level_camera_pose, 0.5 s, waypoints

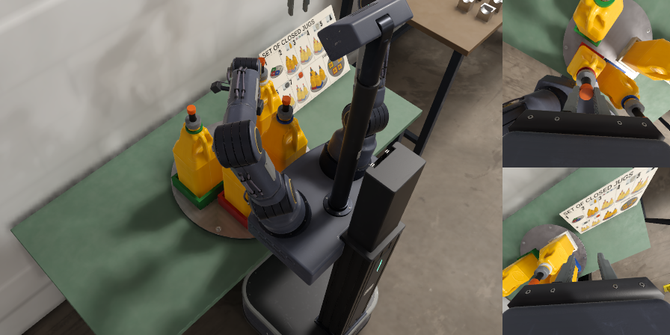R 153 1130 1460, 0 100 0, 93 0 38, 43. L -15 1190 1001, 0 100 -1, 31 0 95, 26. Base. Camera 1620, 0 81 58, 100 0 0
R538782615500600500593500538043 L496798500500600499531500595026 B500500500

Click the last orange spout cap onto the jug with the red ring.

L496801500500600500531500595000
